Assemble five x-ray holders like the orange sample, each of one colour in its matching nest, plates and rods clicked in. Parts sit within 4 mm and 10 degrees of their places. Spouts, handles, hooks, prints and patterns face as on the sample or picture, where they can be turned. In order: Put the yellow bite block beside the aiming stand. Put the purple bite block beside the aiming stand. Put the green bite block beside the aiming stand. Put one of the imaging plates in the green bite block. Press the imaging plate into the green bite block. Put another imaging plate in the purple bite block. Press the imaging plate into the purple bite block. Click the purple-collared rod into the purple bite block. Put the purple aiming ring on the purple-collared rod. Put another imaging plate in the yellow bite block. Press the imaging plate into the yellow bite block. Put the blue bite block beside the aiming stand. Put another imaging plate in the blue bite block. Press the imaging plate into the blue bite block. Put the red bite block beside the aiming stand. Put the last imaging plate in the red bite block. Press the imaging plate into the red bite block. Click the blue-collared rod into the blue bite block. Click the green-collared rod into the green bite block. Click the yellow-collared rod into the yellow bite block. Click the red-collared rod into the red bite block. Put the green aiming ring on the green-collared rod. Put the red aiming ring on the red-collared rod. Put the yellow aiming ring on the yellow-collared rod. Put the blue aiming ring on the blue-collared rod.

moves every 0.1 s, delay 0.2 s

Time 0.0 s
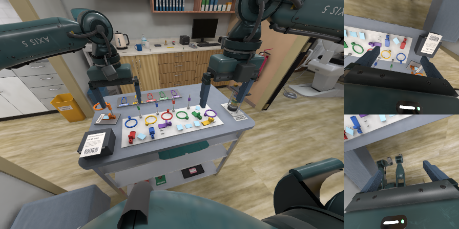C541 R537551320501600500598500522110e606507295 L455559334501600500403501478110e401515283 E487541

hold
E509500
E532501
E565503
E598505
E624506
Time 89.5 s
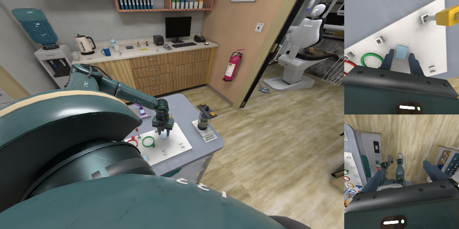C544 R596549244500600499569500427110e610506172 L487642356500600500597500477040e426545343 E546544

L500505499
L500503500
hold
hold
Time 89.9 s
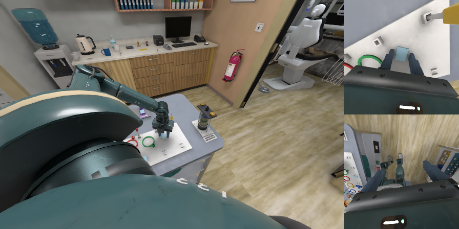C544 R596549244500600499569500427110e610506172 L487644355500600501597500477040e427546343 E546544

L500500500500500500486
hold
hold
hold
hold
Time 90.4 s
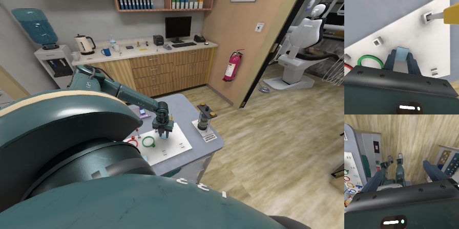C544 R596549244500600499569500427110e610506172 L487644355500600501597500477030e428547343 E546544

L500500500500500500496
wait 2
L499491501
L496481502500499500500
L484473508500497500500
L469470514500495500500
L456475520500492500500
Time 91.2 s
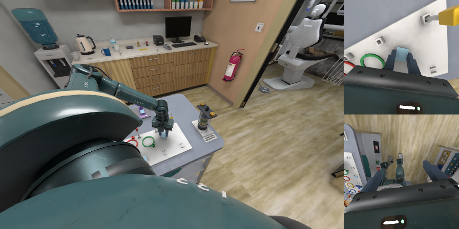C544 R596549244500600499569500427110e610506172 L487641356500600501597500478029e425545342 E546544

L449484524499490500500
L445493526499489500500
L444497526500489500500
L443500524500490501500e482495481
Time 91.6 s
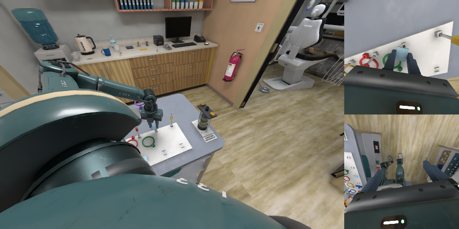C544 R596549244500600499569500427110e611506172 L470630364500600501599500488029e412540333 E546544

L443500522500490501500e484498484
L443501520500489500500
L442501517501489500500
L439501513500489501500
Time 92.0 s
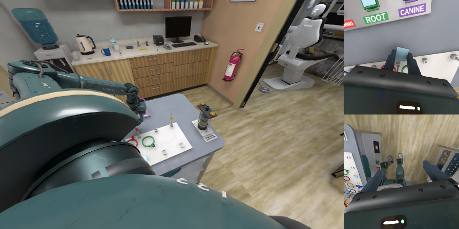C544 R596549244500600499569500427110e610506172 L445629374500600500600500504029e404537324 E546544

L439500510500490501500
L440501505500490501500e492499488
L439501501500489500500e492502488
L440501497500489500500e493502489
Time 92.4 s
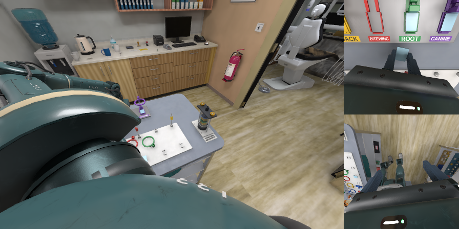C544 R596549244500600499569500427110e610506172 L420630380500600500598500520029e400536319 E546544

L440503494500490501500e495503492
L444507493500492501500
L450511494500494501500
L468514497
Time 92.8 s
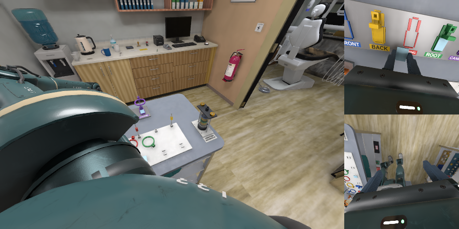C544 R596549244500600499569500427110e611506172 L394631379500600500594500535029e398537315 E546544

L484515499501499501500
L494510500
hold
hold
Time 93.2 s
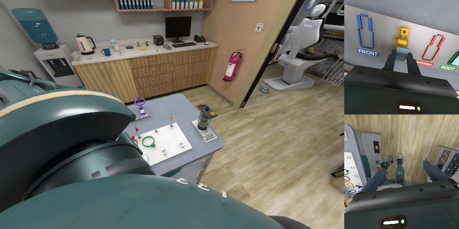C544 R596549244500600499569500427110e611506172 L379636376500600500592500540029e399540317 E546544

hold
L498504502500500499500
L496507504501500499500
L496507505
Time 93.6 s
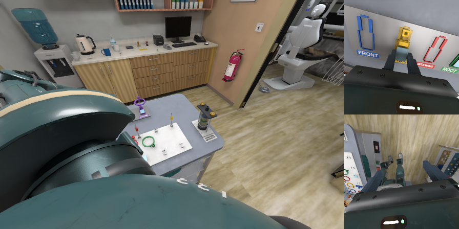C544 R596549244500600499569500427110e610506172 L379637377500600500591500540029e399540318 E546544

L498505504
L499503502
L500503501
L500503500
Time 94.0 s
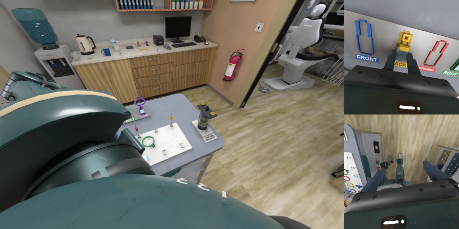C544 R596549244500600499569500427110e610506172 L378640378501600501591499540029e401543321 E546544

L500504500e506497507
Le506496507
hold
hold
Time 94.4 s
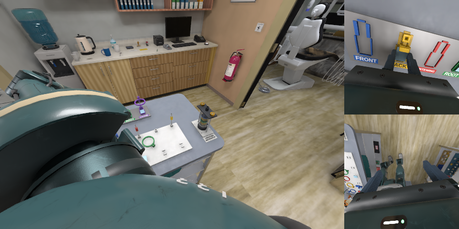C544 R596549244500600499569500427110e610506172 L378642378501600501591499540029e403543323 E546544

hold
L500500500500500500510
L500500500500500500506
hold
hold
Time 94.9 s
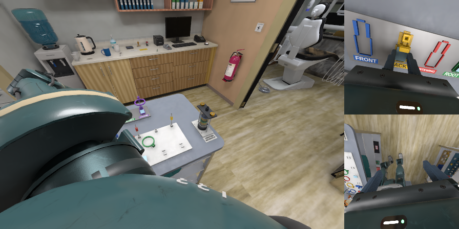C544 R596549244500600499569500427110e610506172 L378642378501600501591499540034e403542323 E546544

L500499499
L500496499
L500495500
L500496500
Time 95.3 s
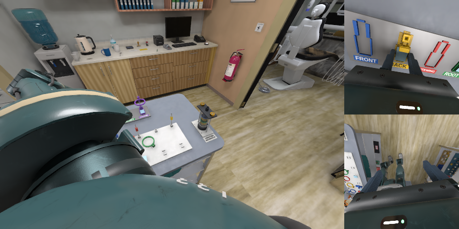C544 R596549244500600499569500427110e610506172 L378642378501600501591499540035e403542323 E546544

hold
hold
hold
L500500500500500500483
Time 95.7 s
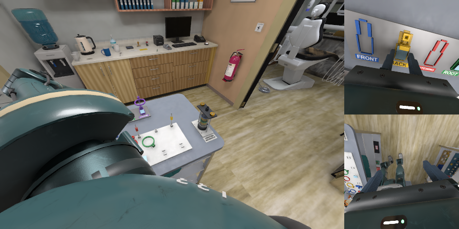C544 R596549244500600499569500427110e610506172 L378640378501600501591499540035e402541322 E546544

hold
hold
hold
hold
hold
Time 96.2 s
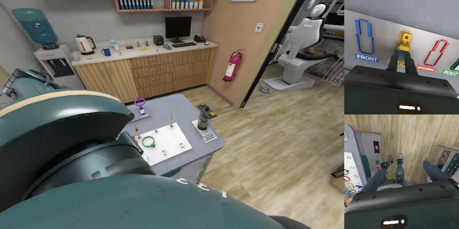C544 R596549244500600499569500427110e610506172 L378640378501600501592499540018e402541322 E546544

L500502500
L500506500
L500507500e508500510
L500507499e512495516
L500511498499500500500
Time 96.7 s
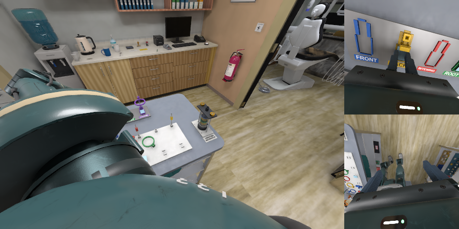C544 R596550244500600499569500427110e610506172 L378641378501600501591499540018e403542323 E546544

L500514498
L500516498
hold
hold
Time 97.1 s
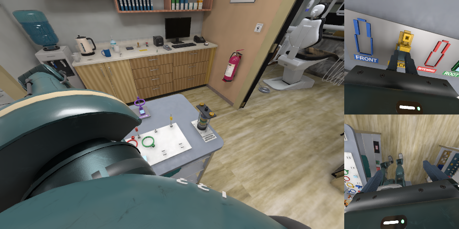C543 R596550244499600500569500427110e609506173 L376642379501600501591498541018e406541330 E546544

hold
hold
L501517497
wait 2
L501519497
hold
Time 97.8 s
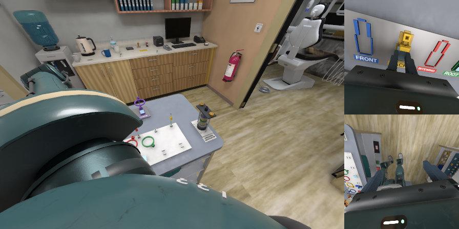C543 R596550244499600500569500427110e609506173 L376642379501600502591498540018e407541330 E546544

L502520497
hold
hold
L502515497
L502510498
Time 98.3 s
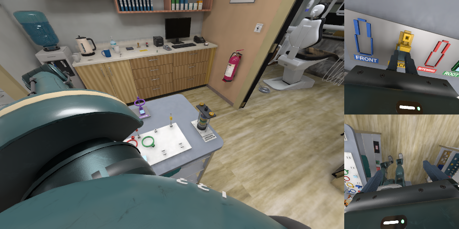C543 R596550245499600500569500427110e609506173 L376642380501600502591498541018e407541331 E546544

L501505498
L501501499
L500500499500500501500
hold
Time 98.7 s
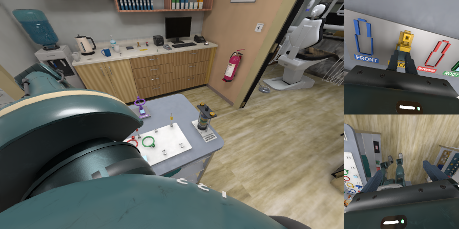C543 R596550244500600499569500427110e610506172 L377641379501600501592499540018e406540328 E546544

hold
hold
L502490500500500499517
L504478499
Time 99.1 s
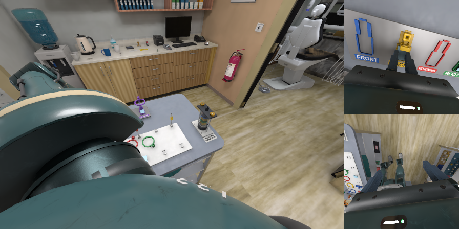C544 R596549244500600499569500427110e610506172 L377641378500600501592499540018e406539326 E546544

L510465494e484474479
L520458490500501500500e484465473
L532458487500502500500
L542465484500503499500
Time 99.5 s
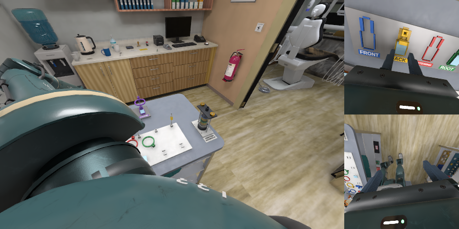C544 R596549244500600499569500427110e611506172 L380632377501600501592499540035e401533321 E546544

L548475480499503499500
L551482478499503499500
L553488478499503499500e501480488
L554491477500503499500e502485492
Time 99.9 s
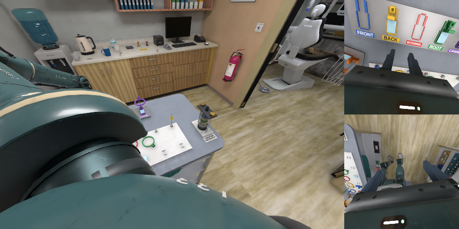C544 R596549244500600499569500427110e610506172 L396617370500600501593500536035e398517310 E546544

L555494477500503499500e504487497
L554495477499502499500e505490501
L554495476499502500500e505493504
L553496476499503500500
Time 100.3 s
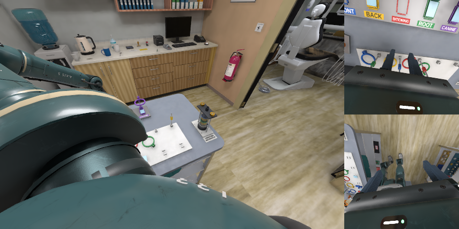C544 R596549244500600499569499427110e610506172 L418612361500600501595500532035e399510306 E546544

L554499477499503499500
L553504478499503499500
L552512478500503499500
L547521479500502500500
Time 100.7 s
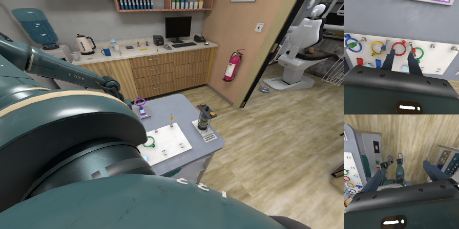C544 R596549244500600499569500427110e610506172 L441610351500600500596500528035e401508310 E546544

L537531483499502500500
L526537489
L514532494500501499500
L505523497
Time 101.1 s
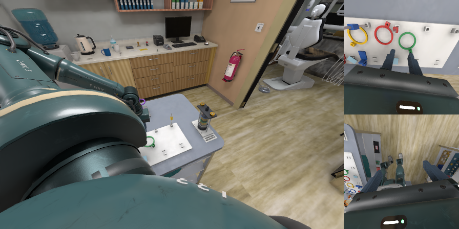C544 R596549244500600499569500427110e610506172 L461619342500600500597500524035e405519322 E546544

L501512499
L500504500
hold
hold
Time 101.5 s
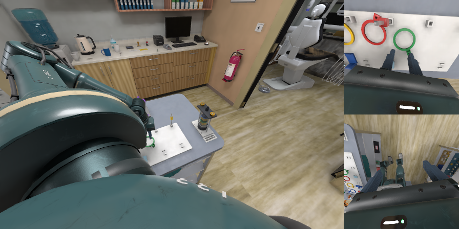C544 R596549244500600499569500427110e610506172 L465629341500600500597500523035e408527328 E546544

hold
B499501501
B491505509
B479512521
L498500500500500500500 B468518531
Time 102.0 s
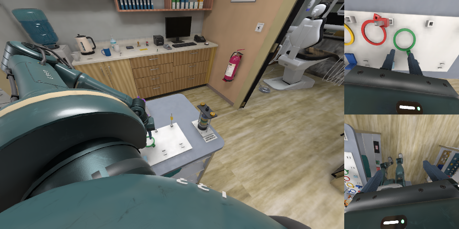C544 R596550244500600499569500427110e610506171 L465629341500600500597500523035e408527328 E546544

B466519532
B475514524
hold
B499501502
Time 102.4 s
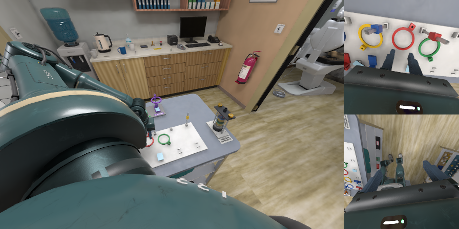C544 R597549244500600499569499427110e613506171 L465630341501600500597500523035e412527329 E546544

L503500500
B499501502
B497502503
B495503505
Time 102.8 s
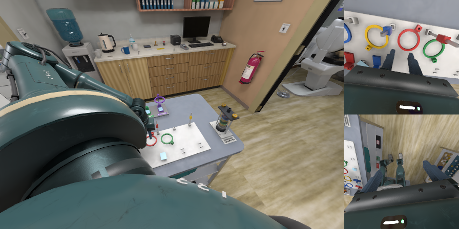C544 R596550244500600499569500427110e610506172 L465629341500600500597500523035e408527328 E546544

B495503505
B494503506
B493504506
B493504507
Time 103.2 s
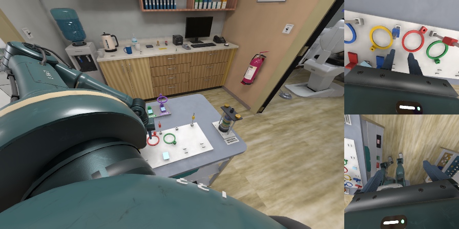C544 R596549244500600499569500427110e611506172 L465629341500600500597500523035e409527328 E546544

B492505507
B492505508
B491505509
B491505509
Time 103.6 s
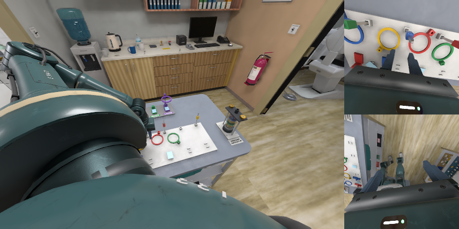C544 R596550244500600499569500427110e611506171 L465629341500600500597500523035e409527328 E546544

B491505509
B491506509
B491506509
B491505509
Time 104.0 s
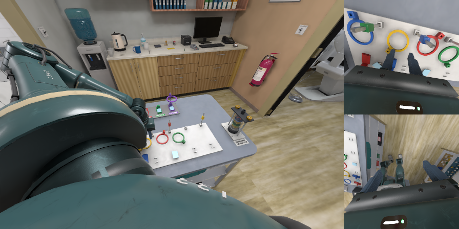C544 R596549244500600499569500427110e611506171 L465629341500600500597500523035e409527329 E546544

B491505509
B491505509
B491505509
B491505509
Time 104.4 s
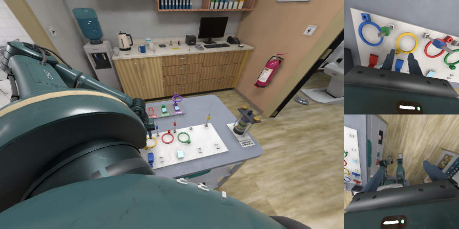C544 R596550244500600499569500427110e611506171 L465629341500600500597500523035e409527329 E546544

B492505508
B493505507
B493504507
B494504506
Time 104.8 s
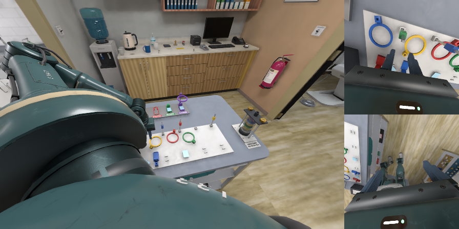C544 R596549244500600499569500427110e611506172 L465629341500600500597500523035e409527328 E546544

B495503505
B496503505
B496502504
B497502503
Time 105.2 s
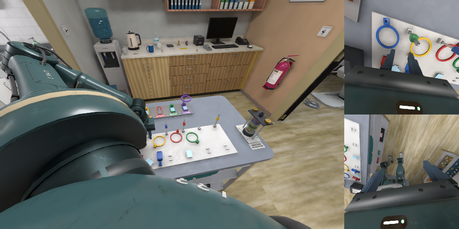C544 R596549244500600499569500427110e611506172 L465629341500600500597500523035e409527328 E546544

B498501502
hold
hold
B499500500
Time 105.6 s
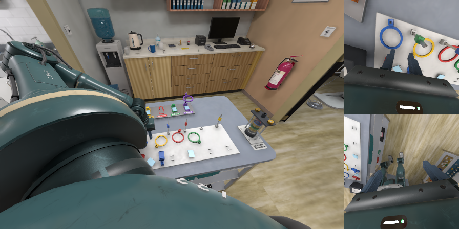C544 R596549244500600499569500427110e611506172 L465629341500600500597500523035e408527328 E546544

hold
B499501501
B499501502
B498501502
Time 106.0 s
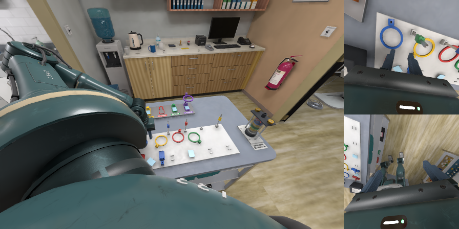C544 R596549244500600499569500427110e611506172 L465629341500600500597500523035e408527328 E546544

B498501502
B498502502
B497502503
B497502503
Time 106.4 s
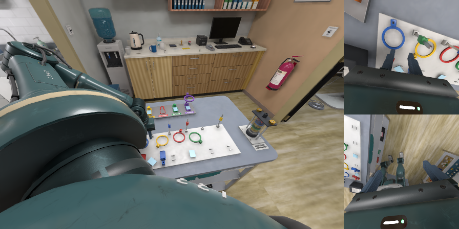C544 R596549244500600499569500427110e611506172 L465629341500600500597500523035e408527328 E546544

B497502503
B496502503
B496502504
B496502504
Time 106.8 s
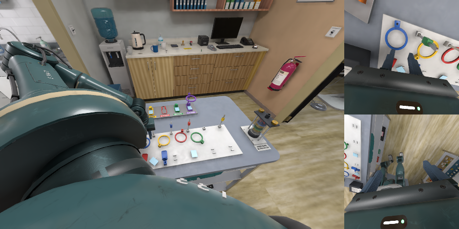C544 R596549244500600499569500427110e611506172 L465629341500600500597500523035e409527328 E546544

B496502504
B496503504
B496503505
B495503505
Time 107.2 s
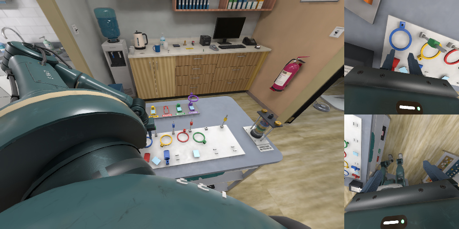C544 R596549244500600499569500427110e611506172 L465629341500600500597500523035e409527328 E546544

B495503505
B495503504
B495502504
B495502505
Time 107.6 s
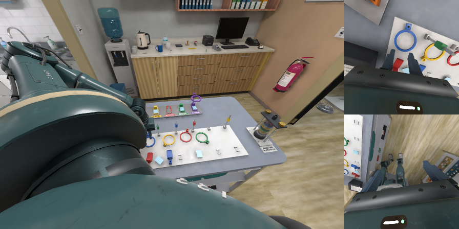C544 R596549244500600499569500427110e611506172 L465629341500600500597500523035e409527328 E546544

B496503505
B496503505
B495503505
B495503504
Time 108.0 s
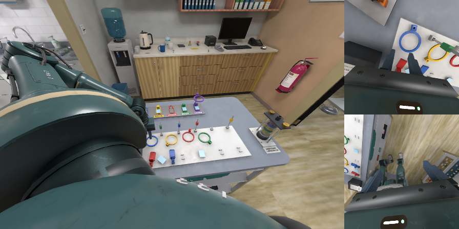C544 R596549244500600499569500427110e611506172 L465629341500600500597500523035e409527328 E546544

B496503504
B496502504
B496502504
B496502504
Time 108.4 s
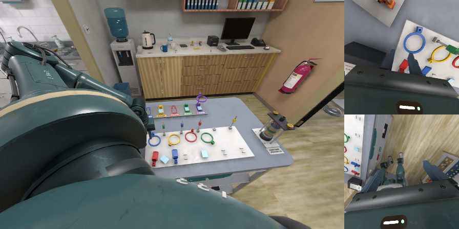C544 R596549244500600499569500427110e611506172 L465629341500600500597500523035e409527328 E546544

B497502504
B497502503
B497502503
B497502503
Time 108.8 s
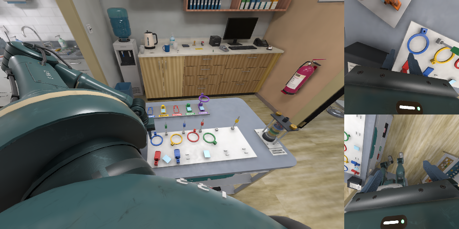C544 R596549244500600499569500427110e611506172 L465629341500600500597500523035e409527328 E546544

B497502503
hold
B498501501
B499501501
